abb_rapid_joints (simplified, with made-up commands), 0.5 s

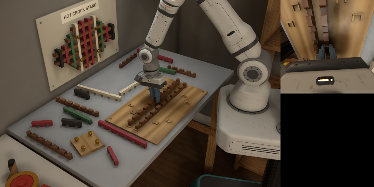R joints 11 35 124 4 31 99, 444 -66 830, -16 7 -98, 90 -39 -17, 13. Torso joints 505. Base. Camera 238 1113 1671, 19 -81 -56, -98 -22 -2
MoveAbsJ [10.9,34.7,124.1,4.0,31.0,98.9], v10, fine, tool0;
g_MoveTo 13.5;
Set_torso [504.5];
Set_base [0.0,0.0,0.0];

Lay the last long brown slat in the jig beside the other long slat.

MoveAbsJ [10.6,35.0,124.4,4.1,28.1,99.3], v20, fine, tool0;
g_MoveTo 0.4;
Set_base [-0.1,0.0,0.0];
